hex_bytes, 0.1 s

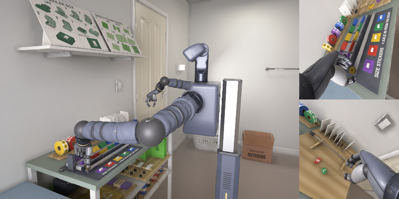R 13 300 1569, 0 100 0, -92 0 38, 24, tips 15 28 125, 24 66 126, 6 67 126, -10 40 66, -21 39 59. L -290 442 875, 0 100 -1, 36 0 -93, 39, tips 15 -20 124, 24 -74 125, 6 -73 125, -10 -40 66, -21 -39 60. Base. Camera 492, 0 16 99, 100 0 0

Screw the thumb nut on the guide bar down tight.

800800800800800800C08800800800800800800800800800800800800800800800800800800802803635990800800800800800800800800800800800800800800800800800800
